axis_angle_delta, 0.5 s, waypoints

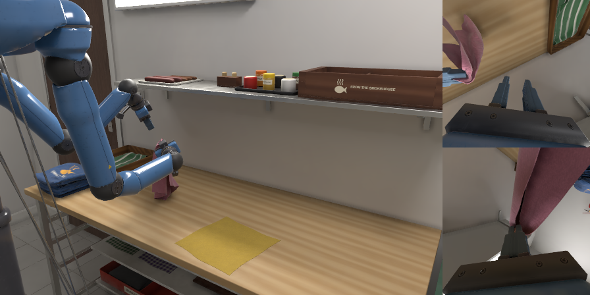R 611 -39 267, 63 78 0, -71 58 -41, 2. L 641 62 342, 58 12 -81, 46 78 44, 30. Base. Camera -509 -1057 724, 80 51 -30, 53 -84 -2

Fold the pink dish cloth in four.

right position: -1.7 -2.8 4.0; rotation: -0.90 -0.42 0.09 17.2; gripper: 0.1
left position: -1.4 1.8 0.1; rotation: -0.49 -0.13 -0.86 7.2
base: 0.0 0.0 0.0
